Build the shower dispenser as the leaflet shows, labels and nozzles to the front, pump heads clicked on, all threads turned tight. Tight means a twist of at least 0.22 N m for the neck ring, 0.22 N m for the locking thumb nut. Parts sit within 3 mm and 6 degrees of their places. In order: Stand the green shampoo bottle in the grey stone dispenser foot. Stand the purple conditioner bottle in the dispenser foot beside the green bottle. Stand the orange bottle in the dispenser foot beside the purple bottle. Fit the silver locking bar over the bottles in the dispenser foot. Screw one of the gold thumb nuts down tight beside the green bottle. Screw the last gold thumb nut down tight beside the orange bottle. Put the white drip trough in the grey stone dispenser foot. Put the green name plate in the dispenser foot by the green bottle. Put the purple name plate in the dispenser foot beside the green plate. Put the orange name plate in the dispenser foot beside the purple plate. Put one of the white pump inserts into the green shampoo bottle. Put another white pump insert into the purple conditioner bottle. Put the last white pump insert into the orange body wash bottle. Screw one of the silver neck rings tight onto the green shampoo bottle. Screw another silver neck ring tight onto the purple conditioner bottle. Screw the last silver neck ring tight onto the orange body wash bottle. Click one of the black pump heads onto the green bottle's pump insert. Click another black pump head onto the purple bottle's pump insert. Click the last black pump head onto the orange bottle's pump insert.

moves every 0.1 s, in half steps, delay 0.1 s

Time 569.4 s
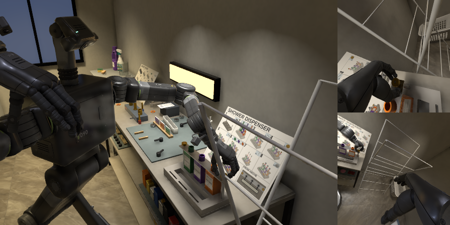C522 R444548352500600500600500500096t515488623i521606624m504606625r487607622l472604602e386565332 L549646451500600500402500520030t515476624i523431625m506431625r490460566l479461559e517596534

L500498500502442500500
L498498502502470500500t500496500i500503500m500504500
Lt500496500i501503500m500504500
Lt500501500i501503500
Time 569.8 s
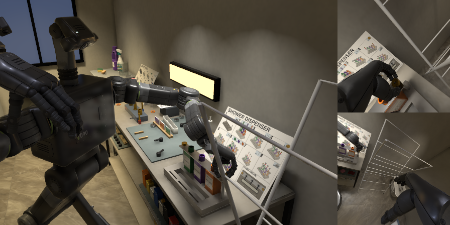C522 R444548352500600500600500500096t515488623i521606624m504606625r487607622l472604602e386565332 L549646451501600500402501483023t515472624i523434625m506435625r490460566l479461559e519596526

Lt499500500i500501500m501500500
L498500502502510502500t501486496i499504499m500505498r500500499l500500499
L498500502502532502500t503472490i498511496m499512494r500500497l500500497
L500500502500558500500t504467486i498515495m499516493
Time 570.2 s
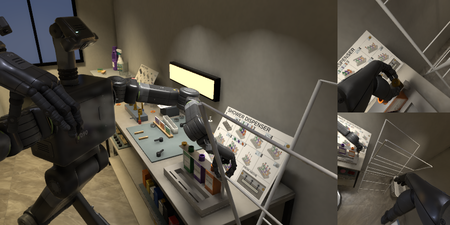C522 R444548352500600500600500500096t515488623i521606624m504606625r487607622l472604602e386565332 L549646451500600501401500488019t515470624i524435625m506436625r490460566l479461559e519596528

L501498504498582500500t503471488m500514494r500500497l501500497e485480573
L501498504498598500500r500500497
L500498502500602500500t502474490i498514495m500512495r500500497l501499498
L500498500500596500500t501477492i498512496m499510496r500500497l500500498e484472550
